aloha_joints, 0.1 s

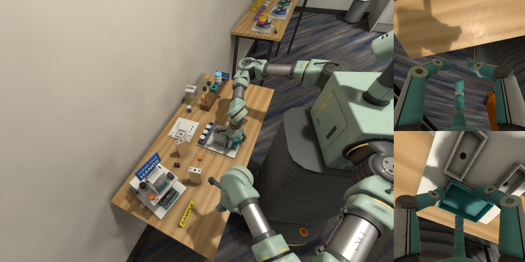R joints 78 29 -96 114 -136 100 -16, 416 -92 35, 0 0 -100, -31 -95 0, 61, tips 0 -36 146, 34 19 146, -34 19 146. L joints 90 57 -92 120 -125 107 -61, 420 274 140, 0 0 -100, 0 -100 0, 34, tips 0 25 147, 22 -12 147, -22 -13 147. Torso joints 305. Base. Camera 466 485 884, 15 -59 -79, -99 -15 -7
[1.570, 0.998, -1.607, 2.101, -2.186, 1.866, -1.060, 0.24, 0.000, 0.025, 0.147, 0.022, -0.012, 0.147, -0.022, -0.013, 0.147, 1.354, 0.499, -1.684, 1.985, -2.377, 1.748, -0.285, 0.43, 0.000, -0.036, 0.146, 0.034, 0.019, 0.146, -0.034, 0.019, 0.146, 0.305, 0.000, 0.000, 0.000]

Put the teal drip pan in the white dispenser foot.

[1.570, 0.998, -1.607, 2.101, -2.186, 1.866, -1.060, 0.24, 0.000, 0.025, 0.147, 0.022, -0.012, 0.147, -0.022, -0.013, 0.147, 1.352, 0.499, -1.684, 1.985, -2.379, 1.747, -0.284, 0.32, 0.000, -0.019, 0.141, 0.008, 0.007, 0.136, -0.007, 0.007, 0.136, 0.305, 0.000, 0.000, 0.000]
